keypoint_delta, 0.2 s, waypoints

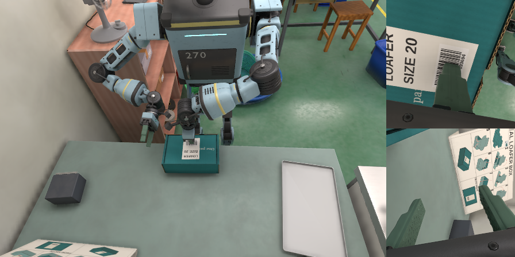R -287 815 566, -17 29 -94, -3 -96 -29, 70. L -86 845 579, 0 100 0, 6 0 100, 0. Base. Camera 1280, -7 79 61, 100 9 0

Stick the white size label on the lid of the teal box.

R500501499500499501500499501 L500506500500501506500501497 B500500500
